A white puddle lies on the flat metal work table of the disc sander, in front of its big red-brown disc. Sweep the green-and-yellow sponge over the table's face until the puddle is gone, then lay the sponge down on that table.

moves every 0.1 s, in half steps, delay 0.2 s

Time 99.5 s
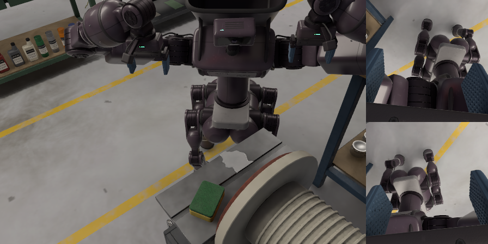C544 R462631440500600500401500517094e399627483 L582634442500600500401500516094e658630443

hold
R504504492500502500500
R510510482500504500500
R523520462500506500500e517508462
R535530440500508500500e527510444
R545538425500508500500
R547542419500508500500
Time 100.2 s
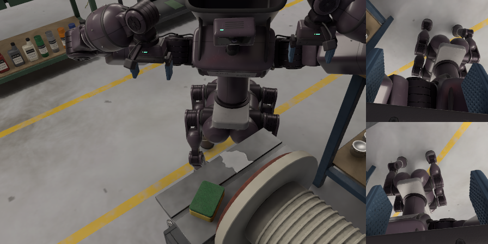C544 R465634435500600500402500520094e401627479 L582633442500600500401500516094e658629444

R549542419500508500500
R549542417500510500500
R549542417498510500500e549506443
R549542417498508500500e551504447
R549542417498508500500
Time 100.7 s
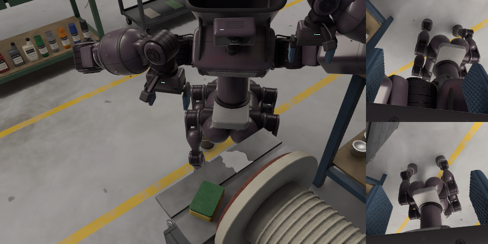C544 R477645413500600500404500528094e412630462 L582634442500600500401500516094e658629444

R549542417500510500500
R547542417500510500500e561506453
R549540419498508500500e565506455
R549540419498508500500e569510455
R549546415498510500500
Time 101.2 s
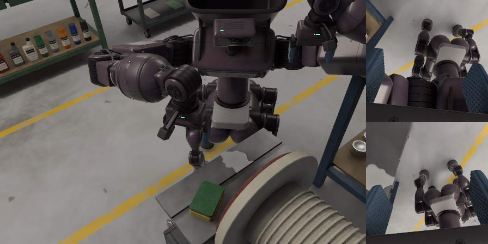C544 R490656391500600501407499536094e427632447 L582633442500600500401500516094e658630443

R545544415498510500500
R545536423498508500500
R539526439498508500500
R527522454498508500500
R512514474
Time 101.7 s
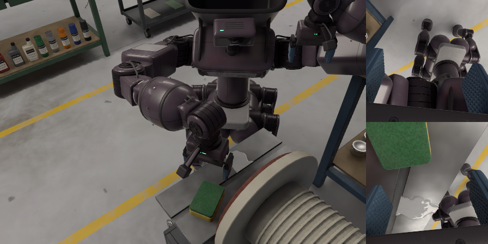C544 R502666370500600501410500543094e446637435 L582633442500600500401500516094e658630443

hold
hold
R500498500
hold
R498502494
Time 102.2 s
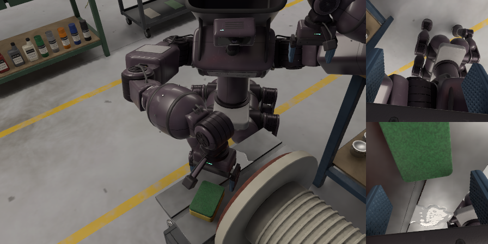C544 R505668365500600500411500546094e453639432 L582633442500600500401500516094e658630443

R492504486
R484510472
R477518458
R477528458
R482536468500500500460
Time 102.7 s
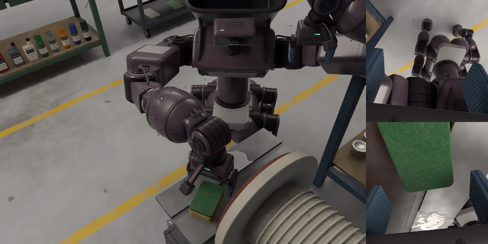C544 R502670361500600500411500546094e455639432 L582634442500600500401500516094e658630443

R490536482500498500460
R496530492498500500460
R498518496498500500500
R498508500500500500464
hold
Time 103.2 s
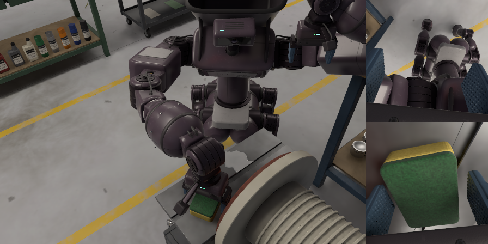C544 R499678355500600500411500546082e458644430 L582634442500600500401500516094e658630443

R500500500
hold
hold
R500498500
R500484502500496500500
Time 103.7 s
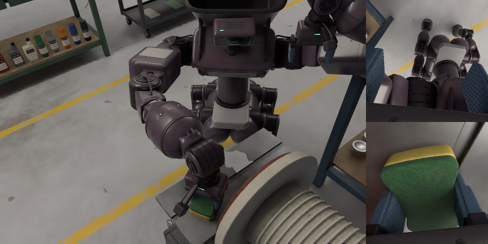C544 R499678355500600500411500545055e458645430 L582634442500600500401500516094e658630443

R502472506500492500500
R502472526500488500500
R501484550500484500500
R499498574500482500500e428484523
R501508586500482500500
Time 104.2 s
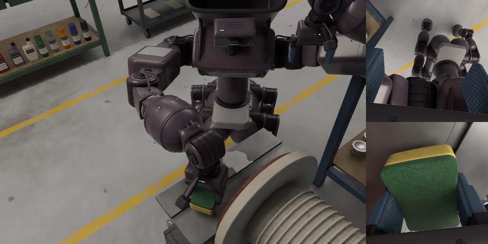C544 R499674359500600500408500539062e456643431 L582633442500600500401500516094e658630443

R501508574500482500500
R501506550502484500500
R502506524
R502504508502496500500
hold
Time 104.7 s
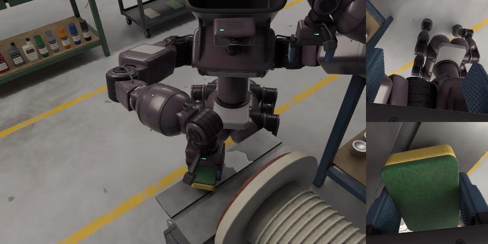C544 R500675376500600500403500525065e441641436 L582634442500600500401500516094e658630443

hold
R506510504500496500500
R514520510500490500500
R528524518500488500500
R538518527500490498500
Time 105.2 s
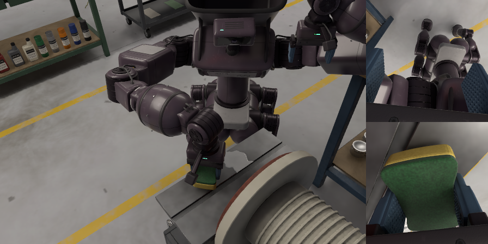C544 R500676377500600500402500522055e440641436 L582634442500600500401500516094e658630443

R546508533500494500500
R550506537500496500500
R554506537
R553504539
R555504539e524490494
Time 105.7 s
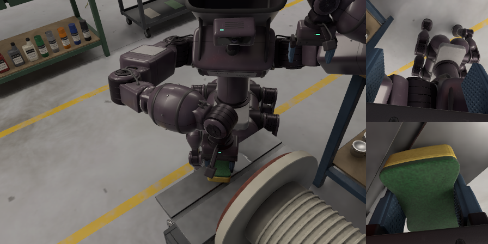C544 R511679384500600500401500515055e442642435 L582634442500600500401500516094e658630443

R553504539
R553504539
R553504539
R556504537
R556502535
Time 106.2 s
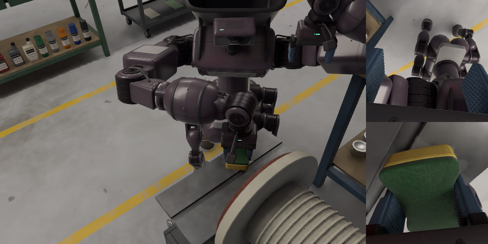C544 R525679394500600499401500515055e448640434 L582634442500600500401500516094e658629444

R558502527
R560500519
R554498511
R540498505
R522500500
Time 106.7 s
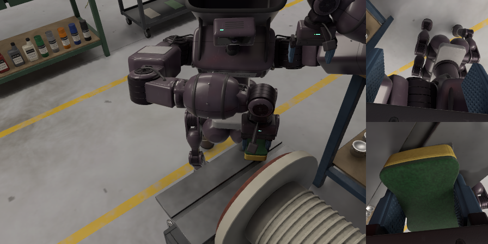C544 R540679401500600500401500515055e458640431 L582634442500600500401500516094e658629444

R508500500
Re500492502
hold
hold
R500502500500500500532
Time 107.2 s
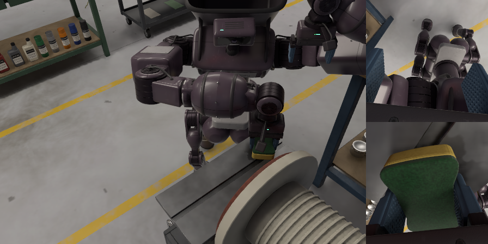C544 R544679401500600500401500515055e463639430 L582634442500600500401500516094e658630443

hold
hold
hold
hold
hold
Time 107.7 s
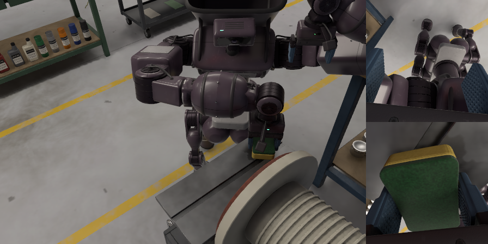C544 R544679401500600500401500515072e463638430 L582634442500600500401500516094e658630443

R500496500
R498484500
R498468500
R496444502
R490426506
